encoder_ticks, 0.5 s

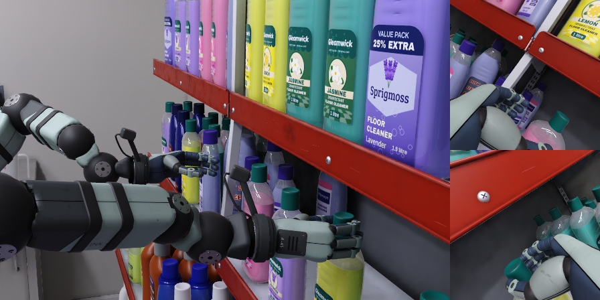R joints 143 30 32 92 21 34 58, 709 -239 218, 86 50 -9, 50 -87 0, 26, tips 13 22 104, 17 61 105, 3 61 105, -10 63 102. L joints 137 35 65 116 53 49 65, 601 102 218, 77 -63 -9, -64 -77 -4, 60, tips 13 -3 104, 18 -75 106, 3 -75 105, -11 -76 102. Torso joints 786. Camera 318 -917 513, 29 93 -24, 95 -30 1
3679,2386,2407,3097,2291,2435,2703,26,13,22,104,17,61,105,3,61,105,-10,63,102,3603,2441,2789,3364,2647,2611,2789,60,13,-3,104,18,-75,106,3,-75,105,-11,-76,102,786

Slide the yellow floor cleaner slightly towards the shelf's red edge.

3692,2386,2412,3090,2303,2418,2703,11,15,47,95,17,44,101,3,54,103,-10,59,101,3605,2442,2790,3368,2651,2611,2792,60,13,-4,104,18,-75,106,3,-75,105,-10,-76,102,786
